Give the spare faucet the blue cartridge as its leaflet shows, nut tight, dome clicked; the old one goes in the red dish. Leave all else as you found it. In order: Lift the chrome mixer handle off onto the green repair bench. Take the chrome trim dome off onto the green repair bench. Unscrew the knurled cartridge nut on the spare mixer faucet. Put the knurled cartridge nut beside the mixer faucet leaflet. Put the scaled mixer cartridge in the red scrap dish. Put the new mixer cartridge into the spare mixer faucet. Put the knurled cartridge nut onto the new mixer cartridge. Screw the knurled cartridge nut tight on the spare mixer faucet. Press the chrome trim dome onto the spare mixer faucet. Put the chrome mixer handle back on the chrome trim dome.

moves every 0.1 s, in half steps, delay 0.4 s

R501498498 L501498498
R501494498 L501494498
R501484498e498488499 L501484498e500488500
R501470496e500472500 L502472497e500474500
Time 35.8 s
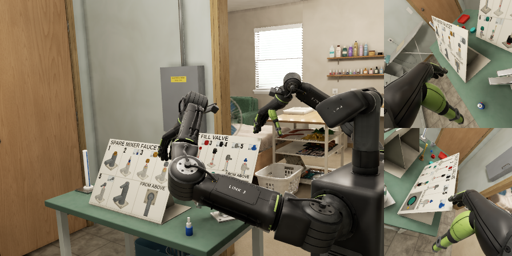C510 R573569610500600500432500573096t515488623i521606624m504606625r487607622l472604602e654562592 L486578550500600500569500427096t515512623i521394624m504394625r487393622l472396602e494569468

R501458496e500462500 L501458496e500462500
R501450496e496456499 L500450497e500456503
R501446498e496454499 L501448498e502454504
R501448498e496454499 L501450498e502454504
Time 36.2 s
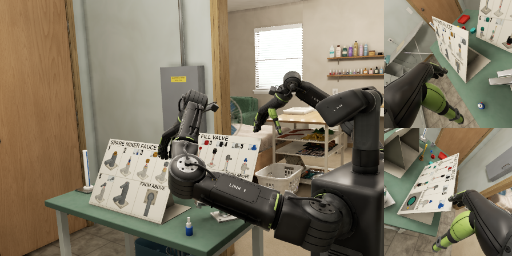C510 R573567611500600499432501573096t515488623i521606624m504606625r487607622l472604602e654561592 L486576550501600500569500427096t515512623i521394624m504394625r487393622l472396602e495568468

R501456498e497458500 L501454496e502458501
R500460497e500460500 L501458496e500460500
R501460496e500460500 L502458497e500460500
R501456496e497460500 L501458498e500460503
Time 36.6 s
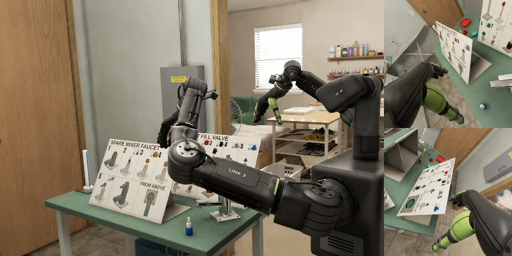C510 R573555610500600499432501573096t515488623i521606624m504606625r487607622l472604602e654550592 L486565550501600500569500427096t515512623i521394624m504394625r487393622l472396602e495556468

R502456497e497460500 L501456498e500460503
R501458498e497460500 L500458497e499460502
R501458498e499460502 L501460498e500460500
R500456497e497458500 L502458497e500460500
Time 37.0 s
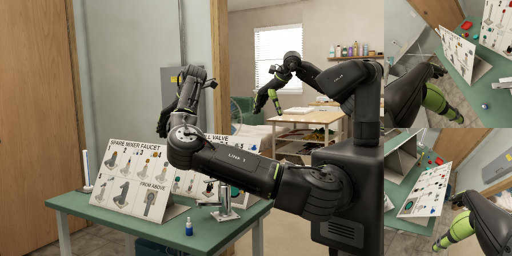C510 R573548610500600499432501573096t515488623i521606624m504606625r487607622l472604602e654543592 L486557550501600500569500427096t515512623i521394624m504394625r487393622l472396602e495549468

R501458496e500460500 L501458496e499462502
R501458496e500460500 L501458496e499460502
R502462497e502462501 L501462498e498462499
R501472498e503470502 L501472498e498470499
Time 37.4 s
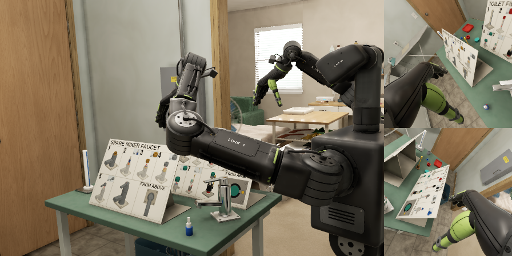C510 R573539611500600499432501573096t515488623i521606624m504606625r487607622l472604602e654534592 L486548550500600500569500427096t515512623i521394624m504394625r487393622l472396602e495540468

R501486498
hold
hold
hold
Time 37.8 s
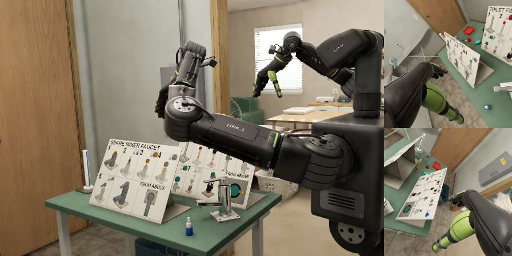C510 R573530610500600500432500573096t515488623i521606624m504606625r487607622l472604602e654524592 L486539550500600500569500427096t515512623i521394624m504394625r487393622l472396602e495530468

hold
hold
B500498505
B499495515
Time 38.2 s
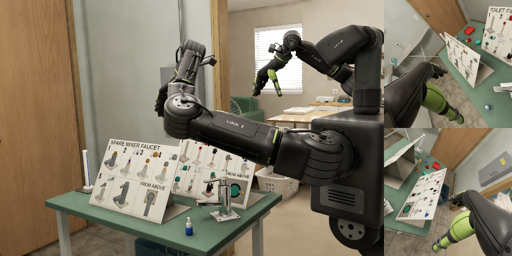C510 R573530610500600499432501573096t515488623i521606624m504606625r487607622l472604602e654524592 L486540550500600500569500427096t515512623i521394624m504394625r487393622l472396602e494530467

B499491527
B499488538
L504496498 B498484549
B498481559
B498478567
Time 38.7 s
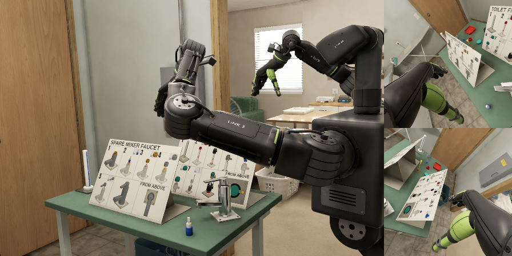C510 R571530610500600500430501572096t515488623i521606624m504606625r487607622l472604602e653524593 L485540548501600500570499429096t515512623i521394624m504394625r487393622l472396602e495530466

B498477572
B498476575
B498474578
B498475577
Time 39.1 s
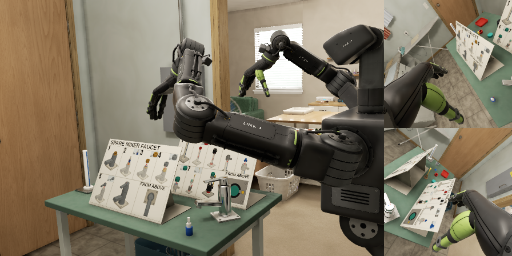C510 R558530607500600500421501561096t515488623i521606624m504606625r487607622l472604602e641524602 L481539534501600500579500439096t515512623i521394624m504394625r487393622l472396602e503530453

B498476575
B498477571
B498479565
B499482556
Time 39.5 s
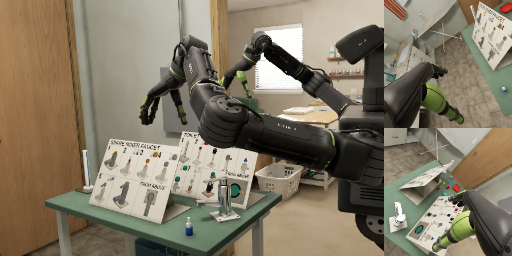C510 R538530598501600500409501542096t515488623i521606624m504606625r487607622l472604602e620524611 L479539509501600500591500458096t515512623i521394624m504394625r487393622l472396602e518530436

B499485547
B499488536
B499492524
B499496512
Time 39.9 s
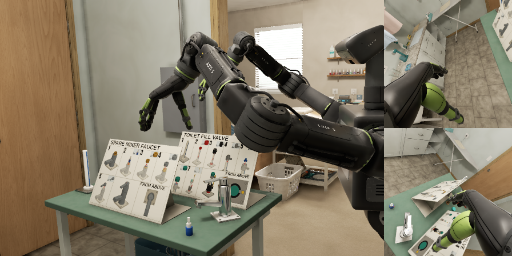C510 R521530586501600500402501522096t515488623i521606624m504606625r487607622l472604602e598524616 L483539487500600500598500479096t515512623i521394624m504394625r487393622l472396602e536530423

hold
hold
hold
hold
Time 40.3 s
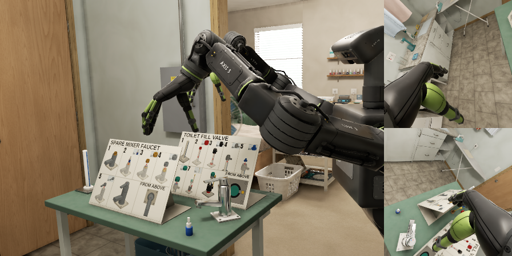C510 R512530578501600500401501510096t515488623i521606624m504606625r487607622l472604602e586523617 L486539475500600500600500490096t515512623i521394624m504394625r487393622l472396602e547530418

hold
hold
hold
hold
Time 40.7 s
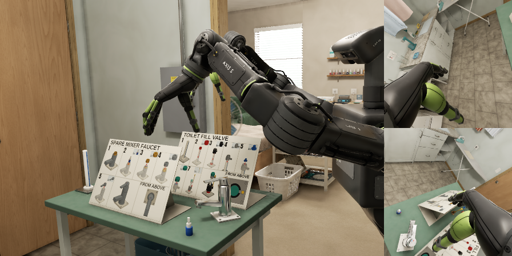C510 R513530577501600500401501510096t515488623i521606624m504606625r487607622l472604602e586524617 L487539475500600500600500490096t515512623i521394624m504394625r487393622l472396602e547530418

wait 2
Ri501500500r500487501l500497502
Ri502500500m501500500r500460494l502476507
Ri502500500m502500500r502440468l506444494
Rm502500500r503450451l507440465
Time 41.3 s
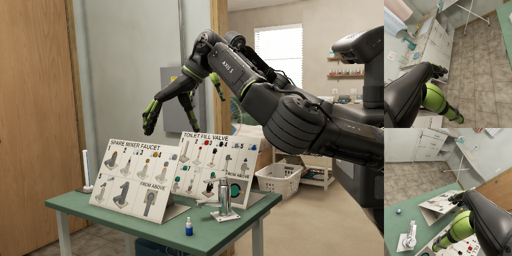C510 R513530577501600500401501510096t515488623i521606624m504606625r487607622l472604602e586524617 L486539475500600500600500490096t515512623i521394624m504394625r487393622l472396602e547530418

Rr503477455l504464454
Rl501492468
Rl500501486
Rt500502501i500497501m500498500r500500497
